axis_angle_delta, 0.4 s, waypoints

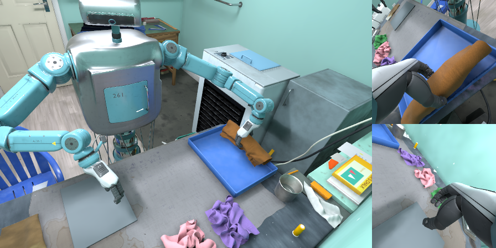R 489 -197 132, 8 3 -100, 94 34 9, 45, tips 15 17 124, 21 76 125, 4 77 125. L 474 482 80, 0 37 -93, 0 93 37, 58, tips 15 -10 124, 21 -83 125, 4 -82 125. Base. Camera 945 -253 814, -62 46 -64, 53 84 9

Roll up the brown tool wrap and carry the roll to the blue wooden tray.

right position: 0.0 0.0 0.0; gripper: 4.5; thumb: 0.0 0.0 0.0; index: 0.0 0.0 0.0; middle: 0.0 0.0 0.0
left position: 0.0 0.3 0.1; rotation: 1.00 -0.01 0.00 6.9; gripper: 4.4; thumb: 0.1 -1.7 -0.2; index: 0.0 1.1 -0.1; middle: 0.0 0.8 -0.1
base: 0.0 0.0 0.0
